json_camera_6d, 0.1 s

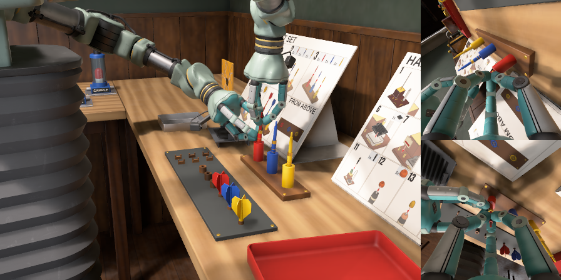R 115 -49 970, -5 92 40, 30 39 -87, 1, tips 0 -8 146, 7 4 146, -8 5 146. L 101 -16 1000, 58 59 -57, -22 78 58, 0, tips 0 8 146, 7 -3 147, -7 -3 146. Base. Camera 1164, -1 -95 -32
{"right": {"position": [0.115, -0.049, 0.970], "rotation": [0.952, -0.078, 0.297, 0.303, 0.392, -0.868], "gripper": 0.001, "thumb": [0.000, -0.008, 0.146], "index": [0.007, 0.004, 0.146], "middle": [-0.008, 0.005, 0.146]}, "left": {"position": [0.101, -0.016, 1.000], "rotation": [-0.788, 0.210, -0.578, -0.219, 0.783, 0.583], "gripper": 0.000, "thumb": [0.000, 0.008, 0.146], "index": [0.007, -0.003, 0.147], "middle": [-0.007, -0.003, 0.146]}, "base": [0.000, 0.000, 0.000]}

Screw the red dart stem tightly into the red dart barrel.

{"right": {"position": [0.114, -0.050, 0.970], "rotation": [0.912, 0.206, -0.355, -0.407, 0.348, -0.845], "gripper": 0.000, "thumb": [0.000, 0.003, 0.141], "index": [-0.006, -0.003, 0.138], "middle": [0.006, -0.004, 0.137]}, "left": {"position": [0.101, -0.016, 1.000], "rotation": [-0.788, 0.211, -0.578, -0.220, 0.782, 0.584], "gripper": 0.000, "thumb": [0.000, 0.004, 0.144], "index": [0.001, 0.000, 0.144], "middle": [-0.003, -0.002, 0.144]}, "base": [0.000, 0.000, 0.000]}
